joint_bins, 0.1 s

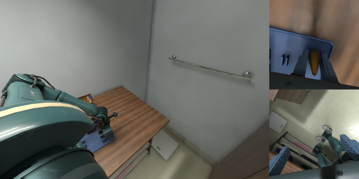R joints -19 130 36 113 -51 85 90, 370 -278 420, -1 -1 -100, -76 -65 1, 110. L joints 74 89 -121 116 -117 49 -155, 255 417 21, 0 0 -100, -23 -97 0, 25. Torso joints 455. Base. Head 40 34. Camera 97 57 622, 63 53 -56, 64 -77 0

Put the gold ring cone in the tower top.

128 128 128 128 128 128 128 255 129 130 129 130 129 130 127 1 128 128 128 128 128 128
